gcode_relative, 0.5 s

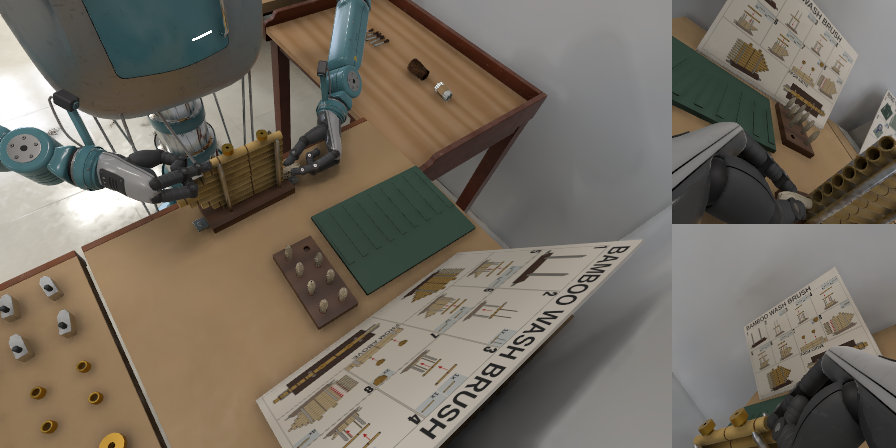R 339 -64 134, 9 97 -24, 99 -7 10, 0, tips 21 44 80, 17 47 124, 6 43 75. L 340 102 38, 0 -98 -19, -98 -4 19, 0, tips 15 -36 124, 16 -57 125, 7 -45 63. Base. Camera 745 -163 586, -39 39 -84, 60 80 9

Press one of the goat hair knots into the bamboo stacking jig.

T1 G91 G1 X-0.4 Y1.6 Z0.3
T2 G91 G1 X0.1 Y-7.5 Z0.1
T2 M100 (thumb) -1.5 -1.1 -1.1
